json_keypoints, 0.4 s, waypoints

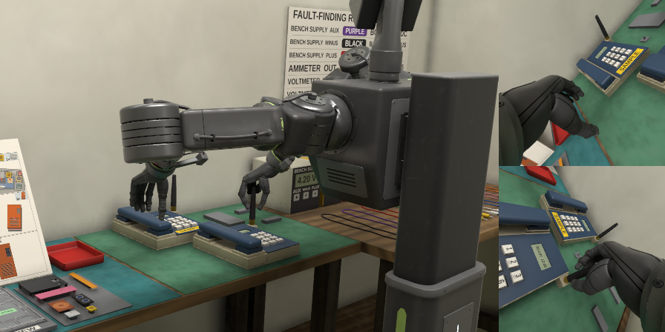R 426 -22 81, 1 -1 -100, 86 51 0, 17, tips 12 24 104, 20 54 105, 5 54 105, -8 34 52, -18 33 47. L 425 288 118, 0 0 -100, -99 17 0, 60, tips 12 -3 105, 17 -75 105, 4 -76 106, -11 -76 102, -22 -76 91. Base. Camera -717 1120 526, 70 -68 -21, -69 -72 5
{"right": {"points": [424.7, -21.0, 201.4, 409.7, -31.7, 81.4, 441.6, -12.9, 81.4], "thumb": [12.3, 24.1, 104.3], "index": [20.3, 53.6, 104.8], "middle": [5.1, 53.9, 105.0], "ring": [-8.0, 34.3, 52.2], "little": [-17.8, 32.7, 47.2]}, "left": {"points": [425.2, 288.3, 237.7, 385.7, 295.3, 117.7, 464.9, 281.6, 117.7], "thumb": [12.5, -2.6, 104.6], "index": [17.4, -75.5, 105.5], "middle": [3.6, -75.8, 105.6], "ring": [-10.6, -75.7, 101.9], "little": [-22.5, -76.2, 91.2]}, "base": [0.0, 0.0, 0.000]}

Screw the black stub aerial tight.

{"right": {"points": [426.0, -26.1, 201.6, 420.6, -41.6, 81.3, 431.3, -7.3, 81.8], "thumb": [12.2, 25.1, 104.2], "index": [20.3, 53.7, 104.8], "middle": [5.1, 54.0, 105.0], "ring": [-8.0, 34.3, 54.4], "little": [-18.0, 32.7, 49.3]}, "left": {"points": [425.0, 288.3, 237.5, 385.3, 295.3, 117.6, 464.7, 281.6, 117.5], "thumb": [12.6, -2.8, 104.6], "index": [17.4, -75.4, 105.4], "middle": [3.6, -76.0, 105.6], "ring": [-10.6, -76.1, 101.8], "little": [-22.6, -77.4, 91.1]}, "base": [0.0, -0.1, 0.000]}
